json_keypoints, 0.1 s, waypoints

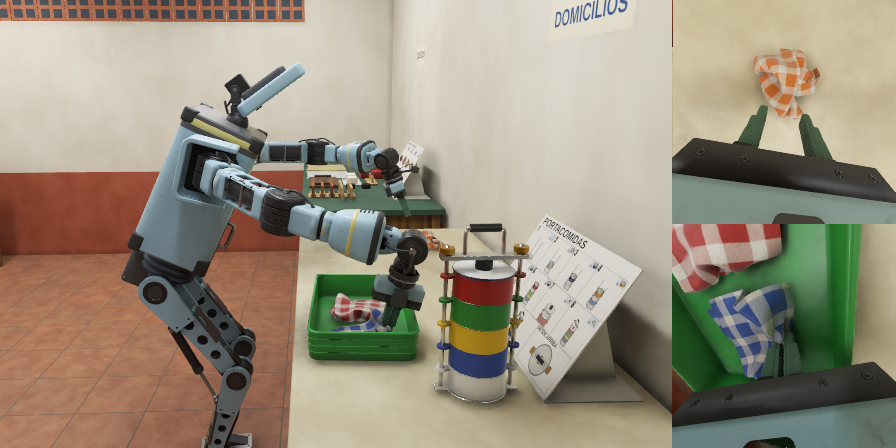R 483 -618 33, -26 3 -96, 96 -10 -26, 4. L 699 137 131, 37 -7 -93, -16 -99 0, 45. Base. Camera 264 -1730 580, 9 96 -25, 100 -9 0
{"right": {"points": [514.3, -620.9, 148.4, 471.6, -616.5, 35.8, 494.1, -619.0, 29.6]}, "left": {"points": [654.2, 144.9, 242.1, 693.6, 105.0, 131.1, 704.3, 169.2, 130.9]}, "base": [0.0, 0.0, 0.000]}

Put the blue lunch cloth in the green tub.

{"right": {"points": [518.7, -621.2, 148.5, 477.7, -617.1, 35.3, 496.9, -619.1, 30.1]}, "left": {"points": [654.4, 145.2, 241.4, 693.7, 105.3, 130.4, 704.4, 169.5, 130.2]}, "base": [-0.4, -0.3, 0.000]}
